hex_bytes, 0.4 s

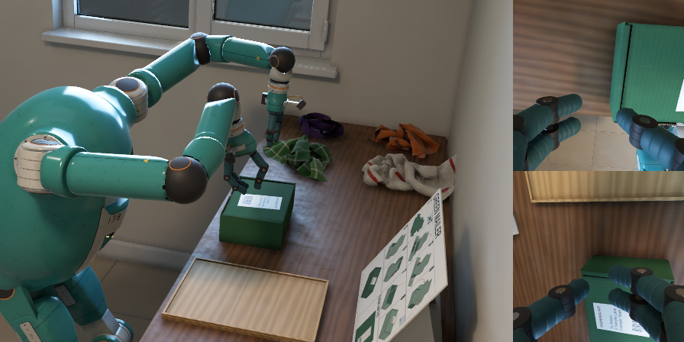R 36 760 1588, 33 94 5, -93 31 18, 16, tips 0 -17 145, 12 17 147, -12 16 147. L 95 773 1929, -5 100 -1, -17 -1 -99, 30, tips 0 24 145, 12 -22 146, -12 -23 147. Base. Camera 1787, 3 41 91, 100 -7 0

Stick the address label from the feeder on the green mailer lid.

8067FC7FB800800800DEF8008008008008008008008008008376E8783800800800C2D800800800800800800800800800800800800
